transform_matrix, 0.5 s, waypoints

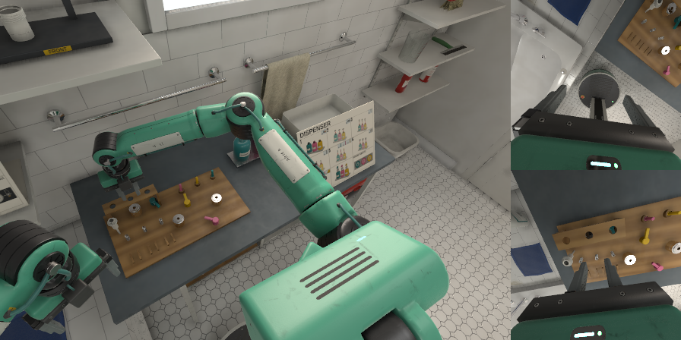R 705 -143 181, -1 0 -100, -44 -90 0, 33. L 454 122 371, 0 0 -100, 0 -100 0, 110. Base. Camera 149 98 957, 29 -56 -78, -84 -54 8
right matrix: 0.899 -0.437 -0.006 0.705 -0.437 -0.899 -0.001 -0.143 -0.005 0.004 -1.000 0.181; gripper: 0.033
left matrix: 1.000 0.000 -0.002 0.454 0.000 -1.000 0.001 0.122 -0.002 -0.001 -1.000 0.371; gripper: 0.110
base: 0.000 0.000 0.000

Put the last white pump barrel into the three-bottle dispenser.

right matrix: 0.911 -0.412 -0.005 0.728 -0.412 -0.911 0.007 -0.059 -0.007 -0.004 -1.000 0.141
base: 0.000 0.001 0.001
